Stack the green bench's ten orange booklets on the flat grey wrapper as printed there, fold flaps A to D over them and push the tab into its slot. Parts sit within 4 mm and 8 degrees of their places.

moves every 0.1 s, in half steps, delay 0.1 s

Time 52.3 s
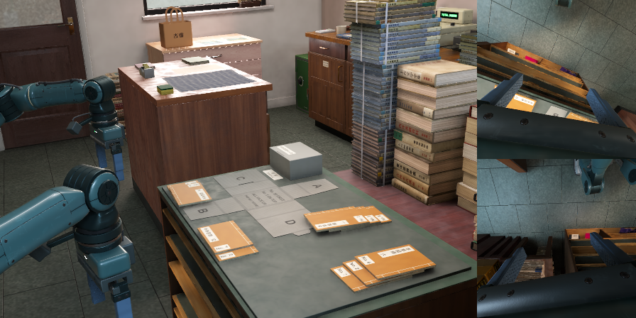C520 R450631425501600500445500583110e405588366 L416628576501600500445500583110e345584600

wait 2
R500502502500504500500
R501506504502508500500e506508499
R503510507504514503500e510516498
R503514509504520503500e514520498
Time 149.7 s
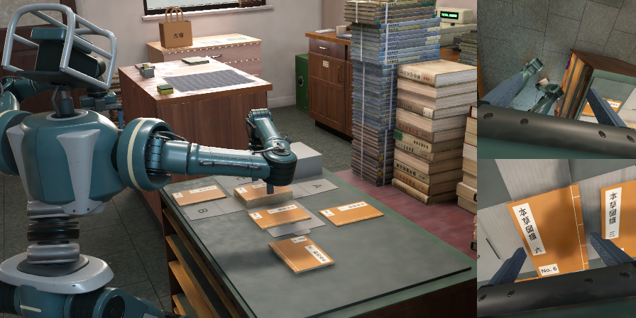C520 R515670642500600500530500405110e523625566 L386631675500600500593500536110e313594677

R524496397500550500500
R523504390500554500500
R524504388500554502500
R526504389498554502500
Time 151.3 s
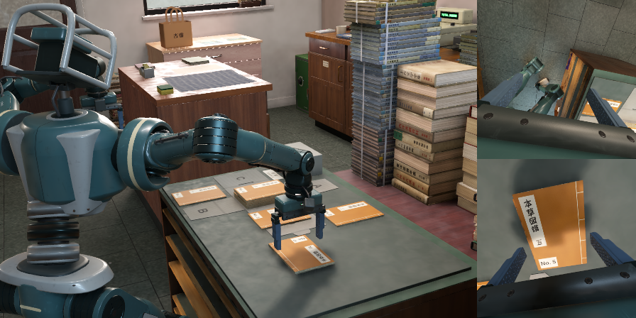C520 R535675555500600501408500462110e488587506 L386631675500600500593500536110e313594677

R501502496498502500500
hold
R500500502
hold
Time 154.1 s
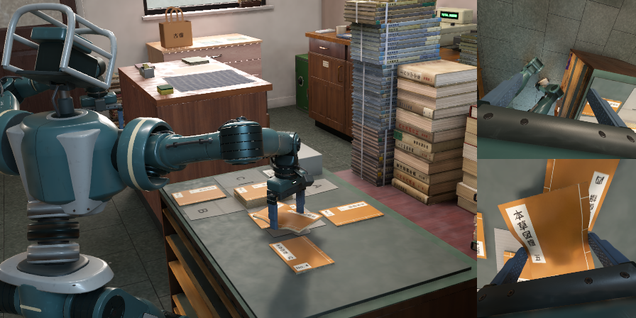C520 R527670588500600500441500419103e507595521 L386631675500600500593500536110e313594677

R477492610500446500500
R477496610502446500500
R475498609502446500500
R474498611500444498500
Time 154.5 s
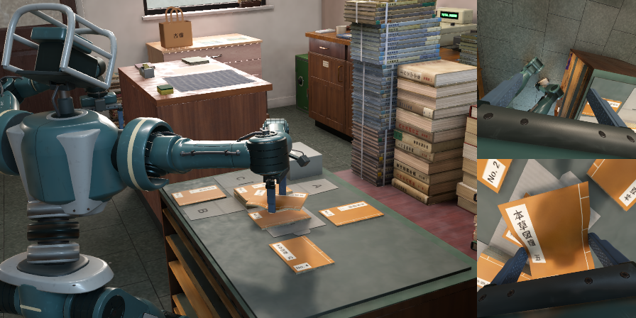C520 R522668611500600500477500403103e519611539 L386631675500600500593500536110e313594677

R474500611500444498500
R475500609502446500500e516560616
R478500604502450500500e505546608
R479502592500456500500
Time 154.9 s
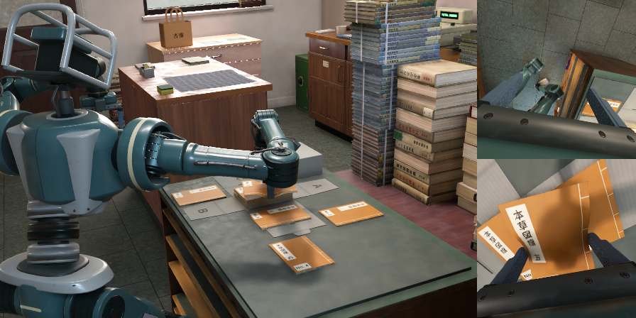C520 R517668635500600500518500402103e523625564 L386631675500600500593500536110e313595677

R484510564500468500500
R492512535502482498500
R498508514
hold
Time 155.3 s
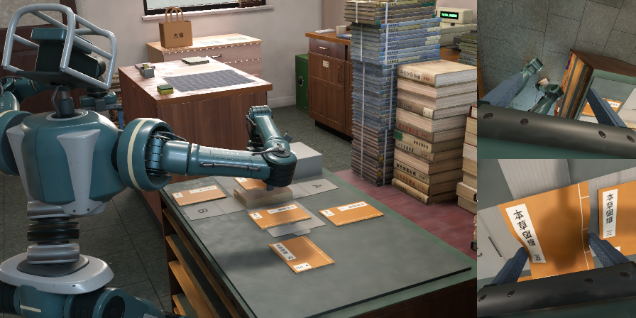C520 R514670647500600500538500407103e522629574 L386631675500600500593500536110e313594677

R500500500500500500500
hold
R500500500
R498508500
R498516500
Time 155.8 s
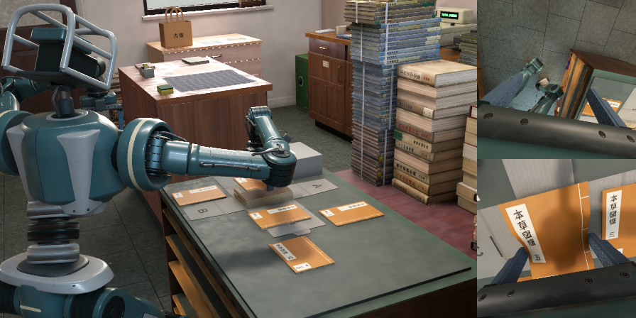C520 R514671647500600500538500408103e522629574 L386631675500600500593500536110e313594677

R500518500
R500516498500502500507
hold
hold
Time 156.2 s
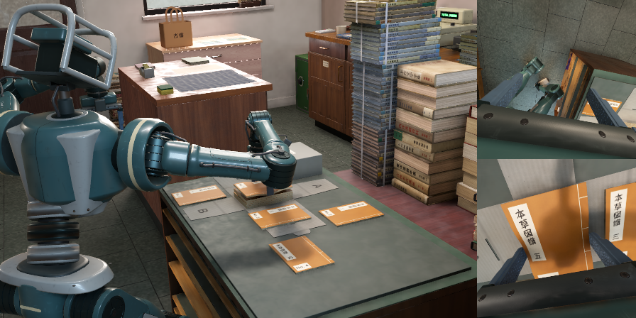C520 R514674647500600500537500407110e522630573 L386631675500600500593500536110e313594677

hold
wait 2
R500490500
R501478496500498500500
R506468477500488500500
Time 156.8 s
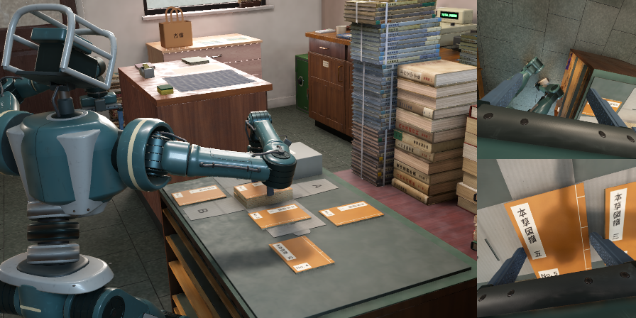C520 R514672647500600500537500407110e522629573 L386631675500600500593500536110e313594677

R511468453500476500500
R518480426500464502500
R521494406500454502500
R522502398500452500500
